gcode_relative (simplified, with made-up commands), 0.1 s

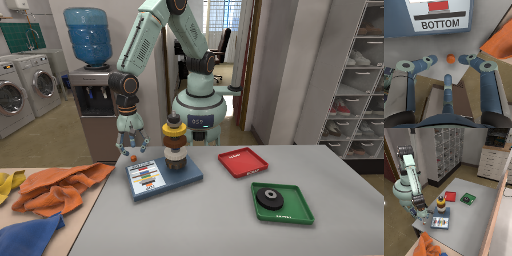R 403 -276 57, 1 0 -100, -16 -99 0, 48, tips 0 -32 147, 28 16 147, -27 16 146. Base. Camera 1043 -61 480, -89 1 -46, 1 100 0

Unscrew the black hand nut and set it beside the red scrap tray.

G91 G1 X2.9 Y6.5 Z12.7 A0.0 B0.0 C-4.0 S48.0
